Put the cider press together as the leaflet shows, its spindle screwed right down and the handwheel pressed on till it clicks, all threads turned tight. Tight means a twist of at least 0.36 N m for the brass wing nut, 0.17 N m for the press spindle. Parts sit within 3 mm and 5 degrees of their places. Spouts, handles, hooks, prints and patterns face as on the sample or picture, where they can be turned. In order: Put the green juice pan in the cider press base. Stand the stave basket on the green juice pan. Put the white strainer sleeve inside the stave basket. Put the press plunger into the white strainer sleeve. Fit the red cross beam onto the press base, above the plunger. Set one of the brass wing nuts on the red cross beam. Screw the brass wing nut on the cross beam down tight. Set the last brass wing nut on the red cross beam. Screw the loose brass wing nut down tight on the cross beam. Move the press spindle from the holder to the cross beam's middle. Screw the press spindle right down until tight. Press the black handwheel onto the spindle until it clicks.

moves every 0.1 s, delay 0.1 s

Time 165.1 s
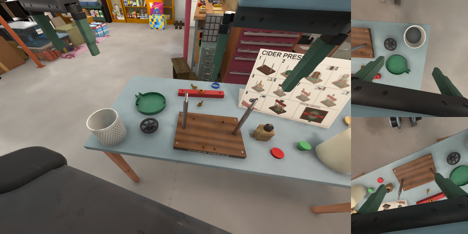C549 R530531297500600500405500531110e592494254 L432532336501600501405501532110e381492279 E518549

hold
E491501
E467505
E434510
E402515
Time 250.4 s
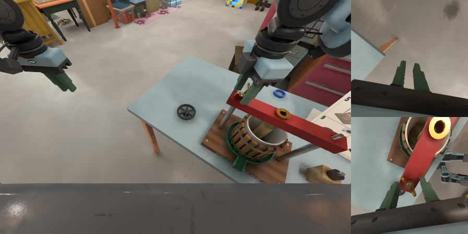C556 R545565311500600499506499400045e614519278 L407573327500600500400500508018e367516261 E500556

hold
hold
R500499500500500500460
R500499500500500500460
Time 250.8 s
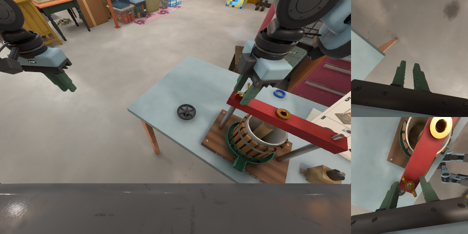C556 R545565312500600499506499400045e614520278 L407573327500600500400500508018e367516261 E500556

R500500500500500500461
hold
hold
hold
R500500500500508500500
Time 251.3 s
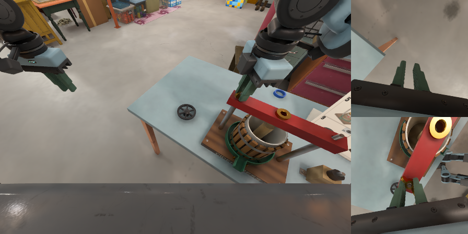C556 R545565312500600499506499400018e614519278 L407573327500600500400500508018e367516261 E500556

R500500500500522500500
R500500501500531500500e500493498
R500500501500534500500
R500500501500535500500
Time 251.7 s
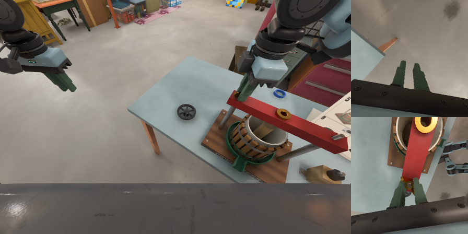C556 R545565311500600499478499402018e614518278 L407573327500600500400500508018e367516261 E500556

R500500501500536500500
R500500501500535500500
R500500501500536500500e500494498
R500500500500537500500
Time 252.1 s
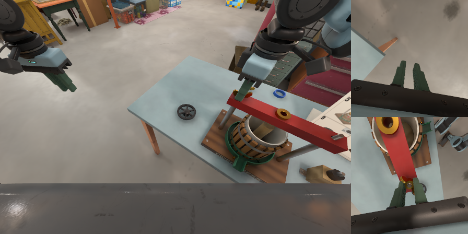C556 R545565312500600499433499426019e614517277 L407573328500600500400500508018e367516261 E500556

R500500500500537500500
R500500500500529500500
R500500501500516500500
hold
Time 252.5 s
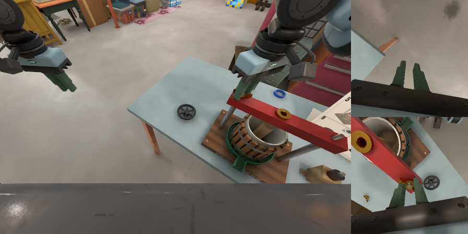C556 R545565311500600500407500463020e614515277 L407573327500600500400500508018e367516261 E500556

hold
R500500501500505500526
hold
hold
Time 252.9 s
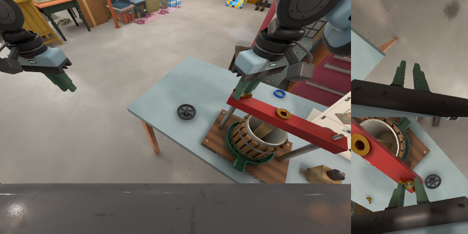C556 R545565312500600500406500467029e614515277 L407573327500600500400500508018e367516261 E500556

hold
R500499499
R500490499
R501479500
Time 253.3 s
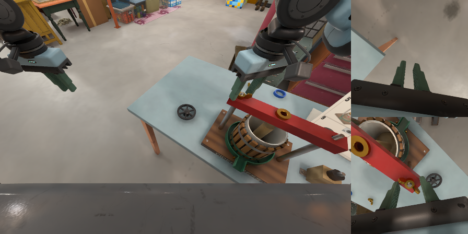C556 R545565312500600500405500469046e614515277 L407573327500600500400500508018e367516261 E500556

R504475500e499488496
R511477499e504490492
R525483499e514496485
R539488500
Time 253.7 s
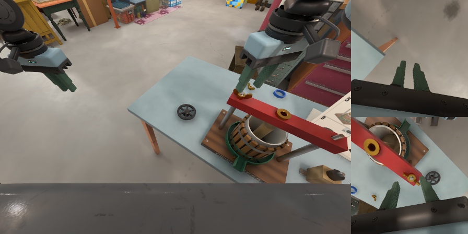C556 R547556312500600500405500470046e615511275 L407573328500600500400500508018e367516261 E500556

R548492499
R552495499
R550497499
R545498499e519508475
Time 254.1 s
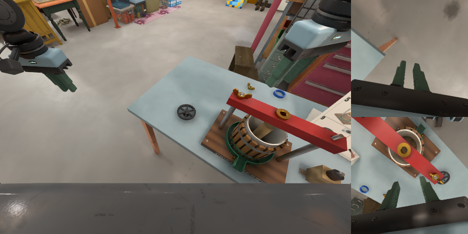C556 R567552312499600500405499470046e625515264 L407573328500600500400500508018e367516261 E500556

R535498499
R525498499
R513499500
hold
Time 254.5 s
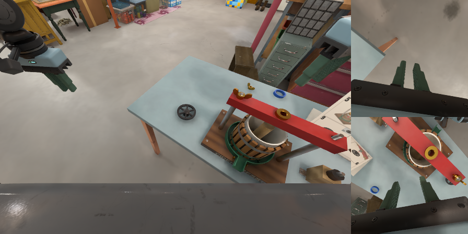C556 R582551311499600500405500470046e632518256 L407573328500600500400500508018e367516261 E500556

hold
hold
hold
hold
B501498495
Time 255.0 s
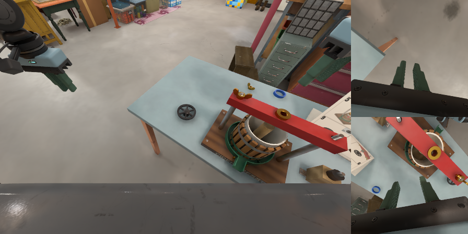C556 R583551311500600500405500469046e632518255 L407573328500600500400500508018e367516261 E500556

B502496487
B503494477
B504492468
B506490460
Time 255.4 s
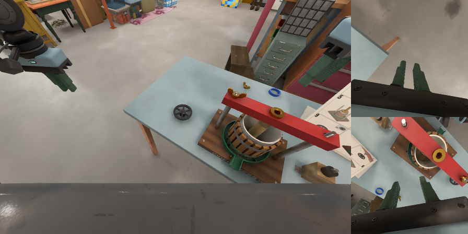C556 R583551311500600500405500470046e632518255 L407573328500600500400500508018e367516261 E500556

B507487453
B508485445
B509483438
B510482433
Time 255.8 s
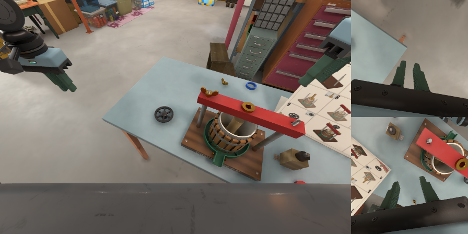C556 R583551311500600500405500470046e632518255 L407573328500600500400500508018e368516261 E500556

B510481428
B510480424
B510479422
B511478420
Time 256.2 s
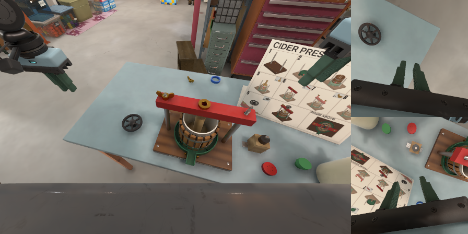C556 R583551311500600500405500470046e632518255 L407573328500600500400500508018e368516261 E500556

B511478419
B511479419
B510479421
B510480424
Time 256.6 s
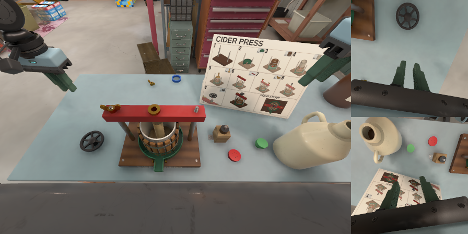C556 R583551311500600500405500470046e632518255 L407573327500600500400500508018e367516261 E500556

R500500499 B510481428
B510482433
B509483439
B508485445
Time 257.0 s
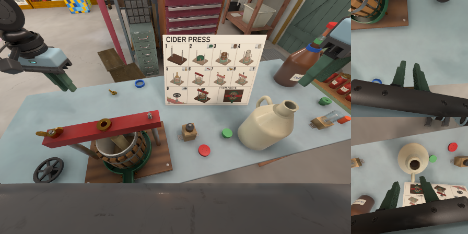C556 R583551311500600500405500469046e632518255 L407573327500600500400500508018e367516261 E500556

B506487452
B505490460
B505492469
B504494478
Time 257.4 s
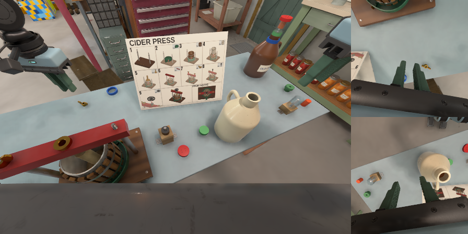C556 R583551311500600500405500469046e632518255 L407573327499600500400499508018e367516261 E500556

B502497487
hold
hold
hold
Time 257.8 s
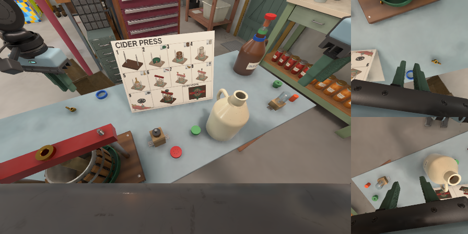C556 R583551311500600500405500469046e632518255 L407573327499600500400499508018e367516261 E500556

hold
hold
hold
hold
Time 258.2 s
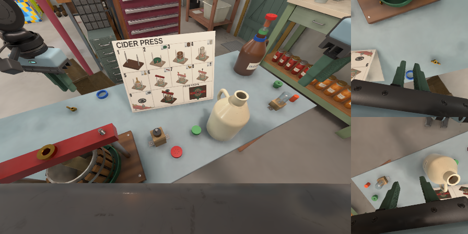C556 R583551311500600500405500469046e632518255 L407573328500600500400500508018e367516261 E500556

L493507503500507500520
L485514506500516500500
L480519508500524500500
L478520509500530500500
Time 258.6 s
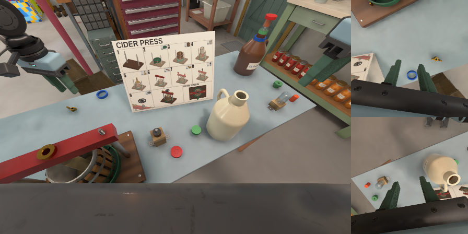C556 R583551311500600500405500469046e632518255 L403577329500600500403500524038e367517261 E500556

L478521509499533500500
L478520509500535500500
L479520509500536499500
L480519508500536499500e499512503
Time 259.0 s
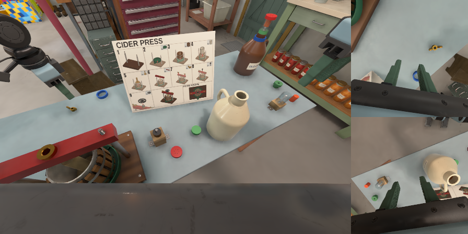C556 R583551311500600500405500470046e632518255 L394585333500600500422500563038e366521261 E500556

L480519508500536500500e499512502
L480519508500535500500e500510502
L479520510500535500500e502511506
L478521510500535500500
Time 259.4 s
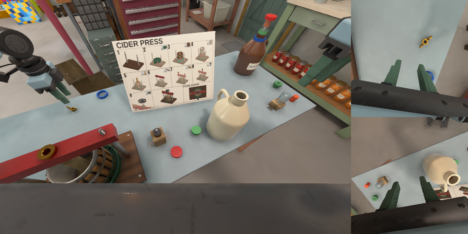C556 R583551311500600500405500470046e632518255 L384595337500600500471500596038e366526262 E500556

L477521510500532500500
L478521509501527500500
L481518508501517500500
L484515506500508500500
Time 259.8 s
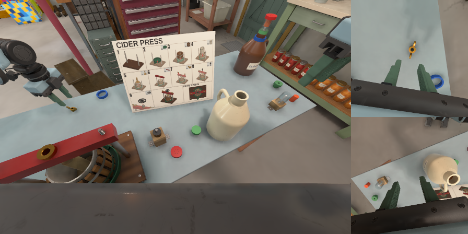C556 R583551311500600500405500470046e632518255 L374604341500600500515500599038e367530265 E500556

L491508503
L497503501
hold
hold
L499510500
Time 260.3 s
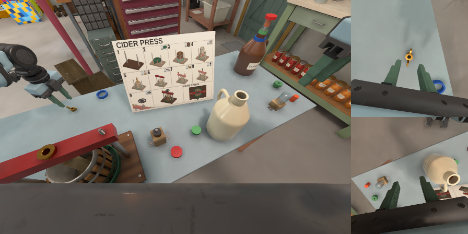C556 R583551311500600500405500470046e632518255 L371607342500600500519500598038e369532267 E500556

L497520500
L498525499500499500500e503506504
L499523500e504504505
L500518500e504503505
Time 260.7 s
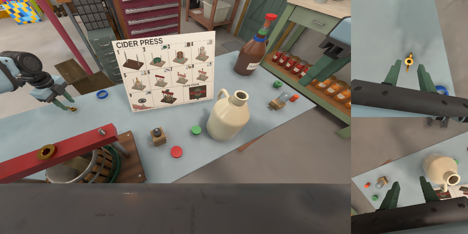C556 R583551311500600500405500469046e632518255 L370614342500600500518500598038e369535268 E500556

L500514500e503503503
L500507500e501502501
hold
hold
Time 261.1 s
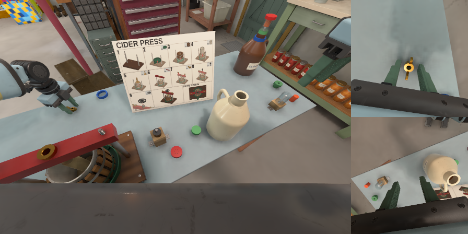C556 R583551311500600500405500469046e632518255 L370620342500600500518500598038e371536270 E500556

L500500500
hold
hold
L500500500500500500462
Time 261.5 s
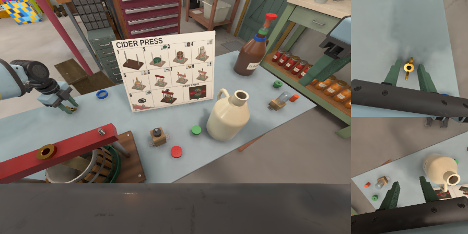C556 R583551311500600500405500470046e632518255 L370620342500600500518500598038e371536270 E500556

hold
hold
hold
hold
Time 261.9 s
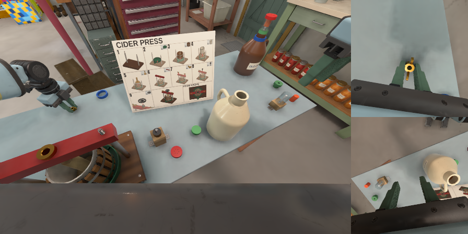C556 R583551311500600500405500470046e632518255 L370620342500600500518500598020e371536270 E500556

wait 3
L502487499500499500500
L504472496500497500500
L511461490500492500500
L519457482500488500500
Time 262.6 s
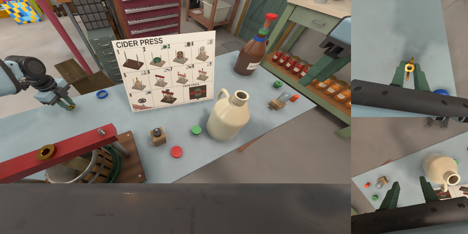C556 R583551311500600500405500470046e632518255 L371614341500600500516500599020e369533268 E500556

L525457477500486500500
L528459475500484500500
L530462473499482500500
L532464472499481500500
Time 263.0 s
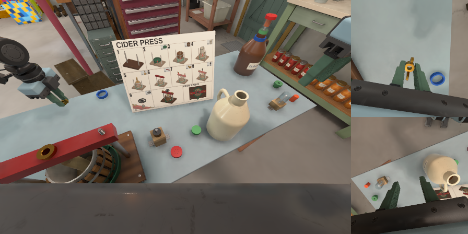C556 R583551311500600500405500469046e632518255 L381596332500600501495499600020e363524258 E500556

L533465471499480500500
L533465471500480500500
L533465471500480500500
L533466471499481499500
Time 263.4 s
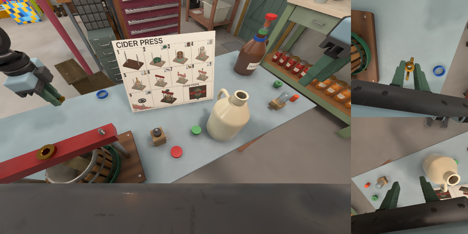C556 R583551311500600500405500470046e632518255 L395580320499600501466499594020e361519251 E500556

L533465471499482499500e500490494
L533465471500482500500e502489497
L533466471500484500500
L532468473499486500500
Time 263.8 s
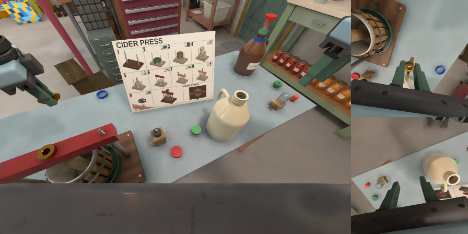C556 R583551311500600500405500470046e632518255 L409565307500600501441499581020e360514247 E500556

L526474478499489500500
L519481485500493500500
L510490492
L503496497499499499500
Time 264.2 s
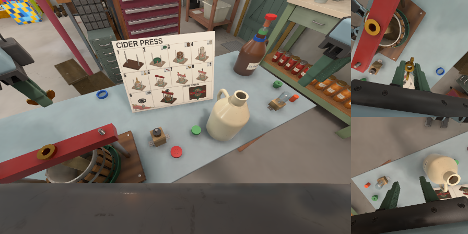C556 R583551311500600500405500469046e632518255 L421554298499600501429499570020e363507247 E500556

hold
L500500501
hold
hold
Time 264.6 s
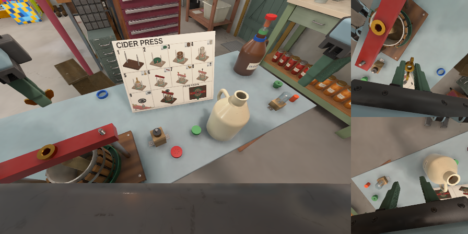C556 R583551311500600500405500470046e632518255 L421553297500600500428500570020e363507247 E500556

B499498500
B497494501
B495487502
B492480503
